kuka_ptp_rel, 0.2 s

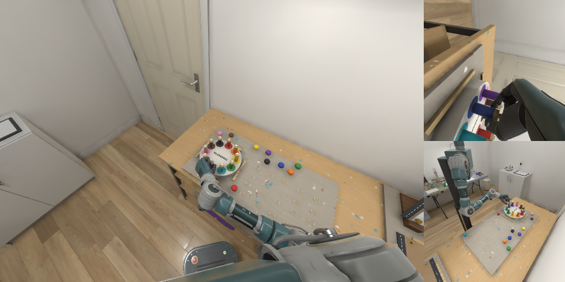R joints 1 23 -46 114 -41 -62 -3, 475 -79 93, 60 -60 -52, 71 70 1, 10, tips 15 30 124, 15 63 125, 7 45 63, -10 43 56, -22 42 51. Torso joints 860. Base. Camera 126 -17 716, 62 -12 -78, -19 -98 0

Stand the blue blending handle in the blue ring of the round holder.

PTP_REL {A1 0.16, A2 -0.02, A3 0.05, A4 0.74, A5 0.44, A6 -0.61, A7 -0.69}
GRIP(11.9)
SET_thumb({thumb_x -0.5, thumb_y -2.5, thumb_z 0.3})
SET_index({index_x -0.1, index_y 2.4, index_z 0.4})
